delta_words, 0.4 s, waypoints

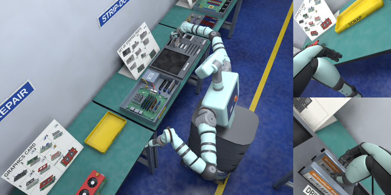R 159 1444 1714, 0 100 4, -87 -2 49, 18, tips 13 24 104, 18 54 106, 3 55 106. L -40 1399 635, 0 100 0, 100 0 3, 81, tips 13 10 103, 18 -89 104, 3 -90 105. Base. Camera 1511, -5 80 59, 100 6 0

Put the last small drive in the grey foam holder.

R left 5 up 46 near 25 open 2t500499500i500502500m500501499 L tipaway 0 B500500500
